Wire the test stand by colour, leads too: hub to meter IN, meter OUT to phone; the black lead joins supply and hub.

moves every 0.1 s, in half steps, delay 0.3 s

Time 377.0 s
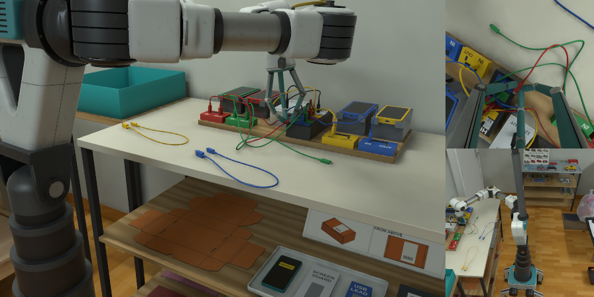C521 R545584523517598490417520553008t500489699i501509697m492508697e546516439

R469396532504500507500t500517494i491487494e486434530
R445414563505500509500t500516494i492487495m509492496e473448557
R421448591506500512500t500515495i493488496m508492497e461474581
R409478606506500512500m507492497e452490590
R405508608507500514500
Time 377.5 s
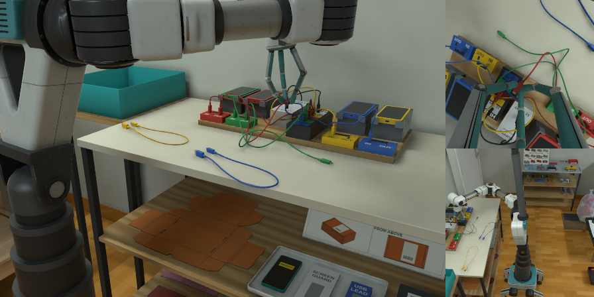C521 R542566526514599491417517553008t500489699i502509697m492508697e544504444

R408530605509500513500t500514495i494489496m507493497
R422554588508500511500m506493497
R440568570507500510500t500513496i495489497
R463570542505500506500
R481560519505500504500
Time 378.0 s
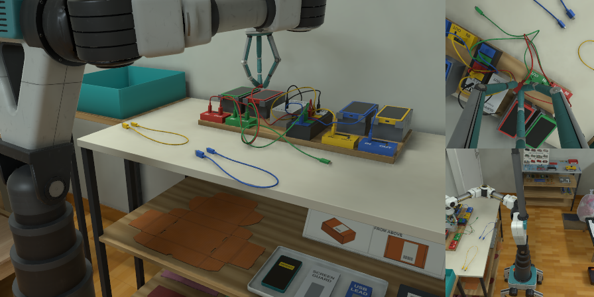C521 R523565550504600496416506554009t500488699i502509697m492508697e533505464

R493540504i495490497m505494498
Rt500512496i496491497m504495498
Ri497491497m503495498
Rt500511497i498491498
Rt500510497i498492498m502495499
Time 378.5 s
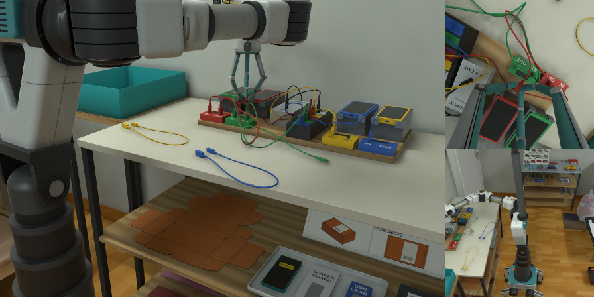C521 R517578558500600499416501554009t500488700i502509697m492508697e531512467

Rt500512496i496491497m504495498
Rt500511496i497491497m503495498
Ri498492498m503495499
hold
Rt500512496i495490497m505494498
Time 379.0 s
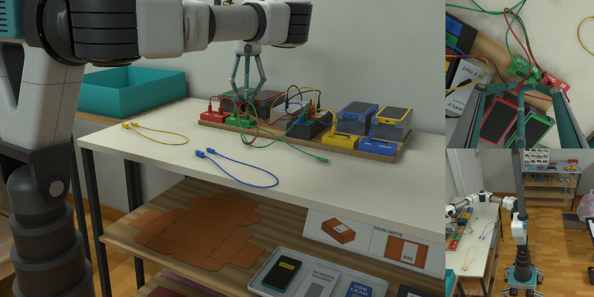C521 R517579557500600499416500554009t500488700i502509697m491508697e531512467

hold
R496498502501500497500t500514495i493489496m507493496
R498504513496500488500t500519493i487486493m514489493
R498510526493502479500t500520492i486485492
R501510533492502477500
